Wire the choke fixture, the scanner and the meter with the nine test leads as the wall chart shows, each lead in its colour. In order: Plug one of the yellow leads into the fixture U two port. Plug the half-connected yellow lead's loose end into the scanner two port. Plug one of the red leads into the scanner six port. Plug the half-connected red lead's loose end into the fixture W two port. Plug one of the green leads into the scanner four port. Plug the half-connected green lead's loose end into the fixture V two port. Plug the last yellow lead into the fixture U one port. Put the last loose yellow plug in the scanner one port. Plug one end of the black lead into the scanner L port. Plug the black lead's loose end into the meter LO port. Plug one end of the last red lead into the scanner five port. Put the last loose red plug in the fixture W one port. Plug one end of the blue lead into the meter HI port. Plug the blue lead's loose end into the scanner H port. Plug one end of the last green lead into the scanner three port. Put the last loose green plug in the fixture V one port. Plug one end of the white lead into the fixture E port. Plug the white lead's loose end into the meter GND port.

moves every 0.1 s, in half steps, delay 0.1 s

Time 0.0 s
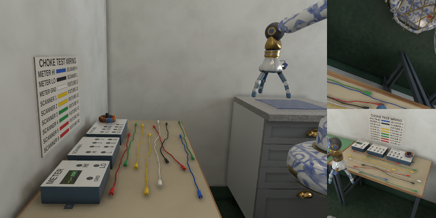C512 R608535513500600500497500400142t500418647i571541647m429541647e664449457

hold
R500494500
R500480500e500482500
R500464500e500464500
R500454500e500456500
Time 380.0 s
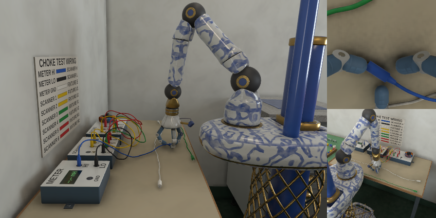C512 R507601520501600500424501435037t500473632i523513632m477513632e525459516

R498506499502500496500i496498500m504498500
R500506500503500495500i496498500m504498500
R498506499504500496500t500500501i496498500m504498500
R498506499504500497500i496498500m504498500
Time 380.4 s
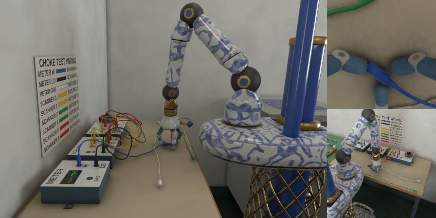C512 R507602520505600503424506435030t500473632i518510633m482510632e523460513

Ri496498500m504498500
Ri496497500m504498500
Ri496497500m504498500
Ri496497500m504498500
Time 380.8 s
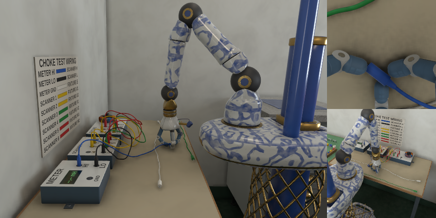C512 R507602520505600504424507435023t500473631i514508633m486508632e523460512

Ri498499500m504497500
R498494499t500502501i499500499m501500499
R500484500m500500499
R503478499
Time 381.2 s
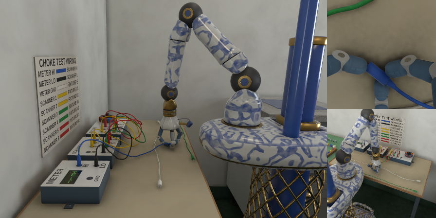C512 R507601520505600504425507435020t500473632i513507633m488507633e524459512

R500478500
R500488500
R500496500
hold
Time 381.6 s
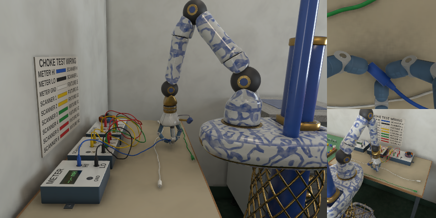C512 R507598520505600504425507435020t500474632i512507633m488507633e527456513

hold
R500496500t500506498i493496496m507496496
R500492500t500512493i485491488m515492488
R500490500t500518489i478487480m522488480
R500490500t500516489i480489481m520489481
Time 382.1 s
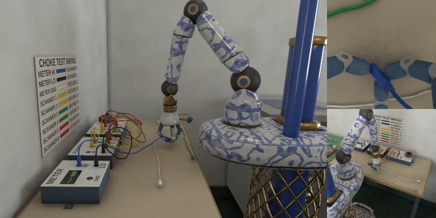C512 R507596520505600504424507435007t500480630i506503628m494504628e529455513

R500492500t500517490i481489483m519489483
R500492500i480489483
R500490500i480489482
R500490500i480489480m519489481
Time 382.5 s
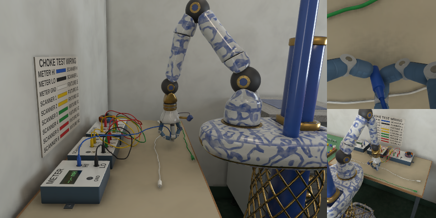C512 R507594520505600504425507435006t500481631i506503630m494503629e530454513

hold
Rt500517488
hold
hold
R502490501t500514491i483491484m516490485
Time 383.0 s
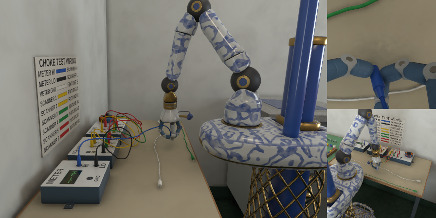C512 R507593520505600504425507435005t500481631i506503630m494504630e531454513

R502476501t500512492i485492487m514492487
R500454500t500511493i487493489m513492489
R500436500t500510494i488493490m511493490
R500418500500498500500t500509494i489494491m510494491
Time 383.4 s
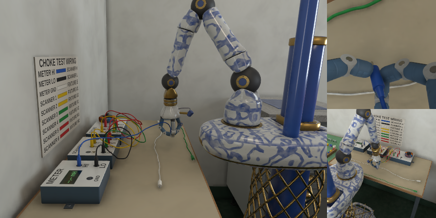C512 R507586520505600504425507435006t500481631i506503630m494504630e540448511

R496406498497494501500t500509495m510494492
R485402490496492500500t500508495i490495492m509494492
R471408481493492501500m509495493
R450424466493492501500i491495493
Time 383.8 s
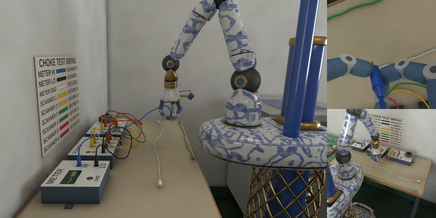C512 R505565518504600503428504431006t500480631i506503630m494503630e556440504

R436444454493490501500
R422466445492488503500
R418484441491488504500m508495493
R416496440491488504500
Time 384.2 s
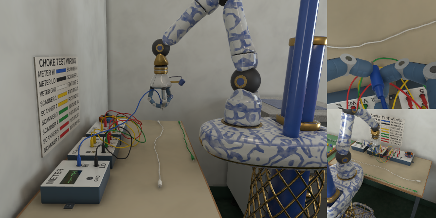C512 R490554508502600498433499426006t500480631i506503630m494503630e552441503

R416500440493488505500
R415500437492486507500
R417500438492486507500
R416502440492488507500
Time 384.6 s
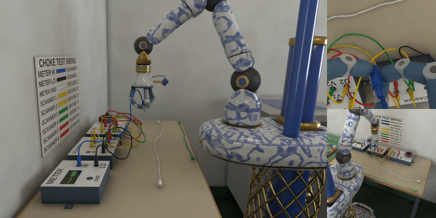C512 R472554494499600492441493420006t500480631i506503630m494503630e539447506

R415502437492488507500
R415500437492488507500
R415500437494488508500
R415504437494488508500
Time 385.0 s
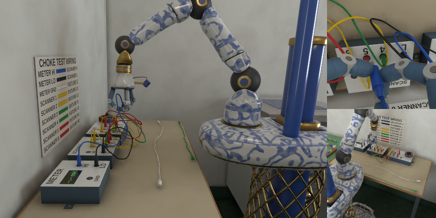C512 R453554480497599486449487415006t500480631i506503630m494503630e525456505

R417512438495488506500
R421528443495490506500
R428548448494490508500
R446572461495492506500
